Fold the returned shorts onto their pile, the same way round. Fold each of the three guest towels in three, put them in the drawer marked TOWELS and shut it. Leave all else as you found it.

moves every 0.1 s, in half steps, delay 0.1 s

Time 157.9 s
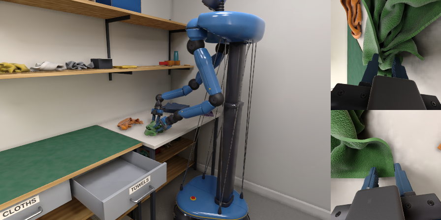C515 R478645664482595474418500557036e561557672 L480639617424557532553582478030e582565559

hold
hold
hold
hold
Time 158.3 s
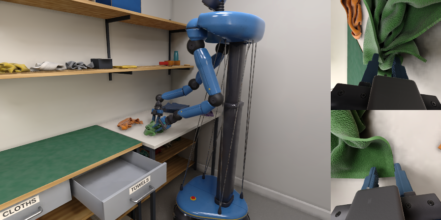C515 R478645664482595474418500557036e561557672 L480638617424557532553582478030e582566559

R499504498
R499510498
R499510498
R500510500
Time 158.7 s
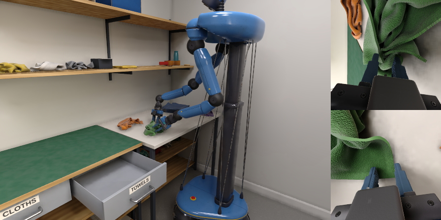C515 R478646664482595474418500557036e560556672 L480638618424557532553582478030e582566559

R500512500
R500500500
R502500499
hold
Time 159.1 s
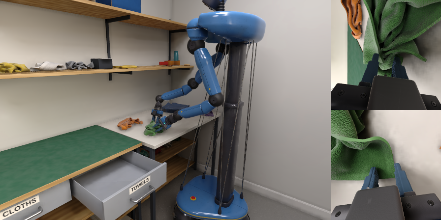C515 R478646664482595474418500557036e559555672 L480638617424557532553582478030e582566559

hold
hold
hold
L497492502
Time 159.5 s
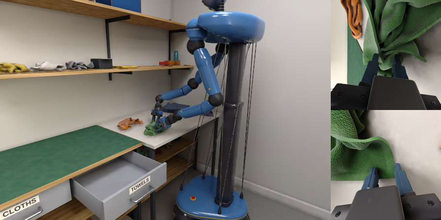C515 R478647664482595474418500557036e560556672 L480638617424557532553582478030e582566559

L491486504500500500490
L491486504500500500490
L495492503500500500490
hold
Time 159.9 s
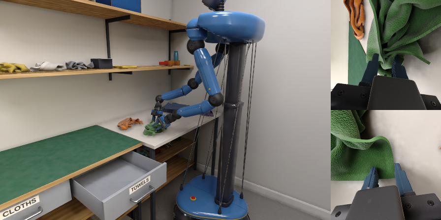C515 R478647664482595474418500557036e560556672 L478636618424557532553582478030e582566560

hold
L498500501500500500490
L498500501500500500490
L500500500500500500490
